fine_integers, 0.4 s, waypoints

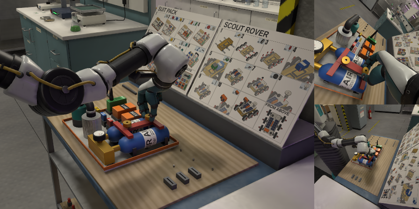R 540 -395 79, 0 0 -100, 55 83 0, 17, tips 15 30 123, 24 61 125, 7 63 125, -10 41 62, -21 40 56. Base. Camera -265 -833 535, 81 41 -42, 45 -89 0
54027,-39482,7920,-9049,-30056,42,1727,1465,3011,12345,2366,6135,12489,657,6341,12471,-955,4054,6178,-2066,3958,5566,0,0,0

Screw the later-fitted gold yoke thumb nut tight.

53966,-39460,7927,-18764,-25126,36,227,1680,4525,11862,2231,5345,12214,615,5497,12156,-949,4044,5782,-2064,3930,5286,-18,-9,-2
